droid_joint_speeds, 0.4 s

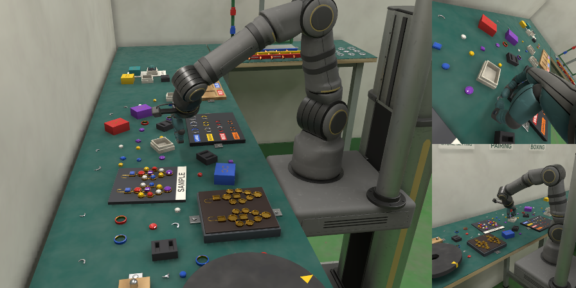R joints -27 7 -18 115 -39 65 111, 429 -41 48, 1 1 -100, 12 -99 -1, 4, tips 15 26 91, 16 48 91, 6 38 54. Torso joints 395. Base. Camera 447 901 504, -11 -89 -45, -99 12 0

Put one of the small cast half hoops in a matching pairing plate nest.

[0.16, 0.01, -0.18, -0.01, 0.33, 0.43, 0.61, 1.00, 0.000, 0.000, 0.000, 0.000, 0.000, 0.000, 0.000, 0.000, 0.000, 0.000, 0.000, 0.000, 0.000]
